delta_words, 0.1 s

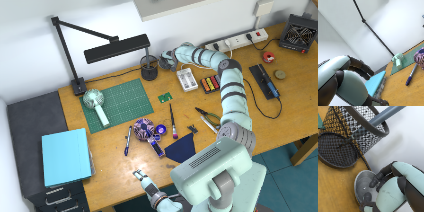R 42 1450 1022, 0 100 0, -70 0 71, 5, tips 14 27 90, 15 52 92, 5 36 62. L -57 1322 410, -32 81 49, 60 58 -55, 53, tips 13 -6 105, 17 -72 105, 3 -72 105. Camera 1460, 0 88 48, 100 0 0

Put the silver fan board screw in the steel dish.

R up 6 near 1 open 1t500500500i500500500m500500500 L right 0 close 1t500500500i500500500m500500500
